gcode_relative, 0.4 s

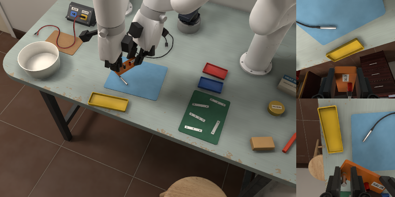R 474 -50 989, 0 0 -100, -99 -17 0, 14. L 402 -21 972, 40 -14 -91, 34 94 0, 29. Camera 949 336 1679, -49 -28 -83, -51 86 1

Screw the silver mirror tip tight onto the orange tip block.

T1 G91 G1 X5.4 Y5.1 Z-0.2 A0.4 B-0.2 C51.6 S13.9
T2 G91 G1 X0.0 Y0.0 Z0.0 A0.0 B0.0 C0.0 S0.0
